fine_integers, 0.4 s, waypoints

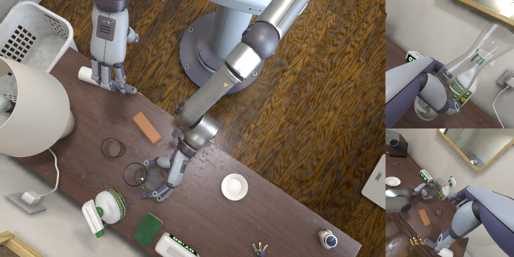R 557 -200 1095, 0 0 -100, 100 0 0, 106, tips 16 -12 136, 28 115 137, 6 116 138, -18 116 134. L 823 -111 829, 48 -81 -34, -88 -46 -15, 67, tips 15 -11 136, 26 -95 138, 6 -93 138, -16 -96 134. Camera 739 7 1715, -13 -3 -99, -29 96 1
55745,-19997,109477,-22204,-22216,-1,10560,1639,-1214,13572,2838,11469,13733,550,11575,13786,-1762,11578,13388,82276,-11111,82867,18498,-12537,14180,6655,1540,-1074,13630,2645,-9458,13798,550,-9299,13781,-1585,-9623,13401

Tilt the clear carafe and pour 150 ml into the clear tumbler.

55718,-19996,109495,-22208,-22219,-5,10560,1639,-1213,13573,2838,11469,13733,550,11575,13786,-1762,11577,13388,81545,-10496,84061,19689,-14424,14138,5175,1854,-4225,13186,2578,-7918,13740,550,-8265,13606,-1585,-9028,13393
